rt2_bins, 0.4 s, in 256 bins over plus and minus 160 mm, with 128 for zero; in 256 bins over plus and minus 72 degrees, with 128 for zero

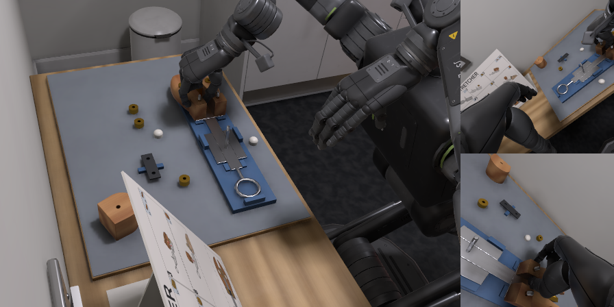R 483 -179 66, 2 -14 -99, 100 4 1, 13, tips 13 28 124, 17 66 125, 7 45 62, -10 42 56, -22 42 51. L 310 106 209, 0 0 -100, -100 0 0, 96, tips 15 12 123, 21 -106 124, 4 -106 125, -13 -107 122, -28 -104 102. Camera 715 605 718, -27 -66 -70, -95 30 9

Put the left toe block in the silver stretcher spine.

0 127 128 137 128 128 128 215 127 127 128 127 130 128 128 128 128 128 128 128 128 128 128 128 128 128 128 128 128 0 128 128 128 128 128 128 128 128 128 128 128 128 128 128 128
